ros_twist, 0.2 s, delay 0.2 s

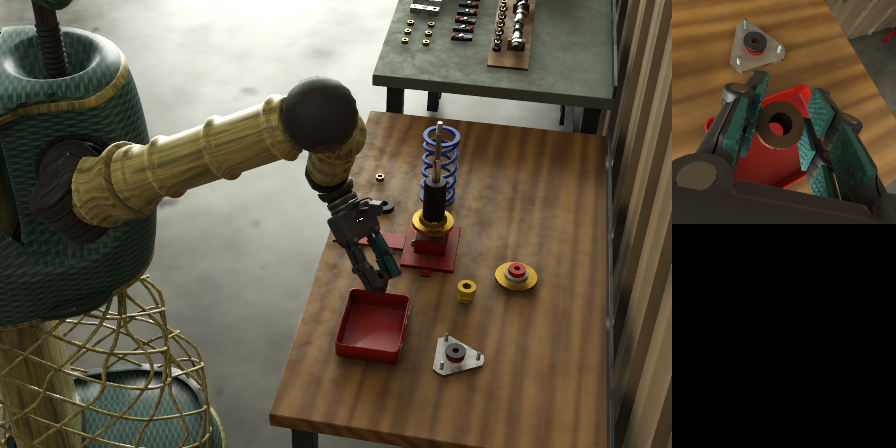R 622 -236 153, 36 -61 -71, -86 -51 0, 38. Base. Camera 279 -1698 1490, 13 77 -63, 98 -17 0

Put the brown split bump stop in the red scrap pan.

twist: {linear: {x: -0.007, y: -0.006, z: -0.069}, angular: {x: 0.00, y: 0.01, z: -0.09}}
gripper: {position: 0.026}
cmd_vel: {linear: {x: 0.000, y: 0.000}, angular: {z: 0.00}}
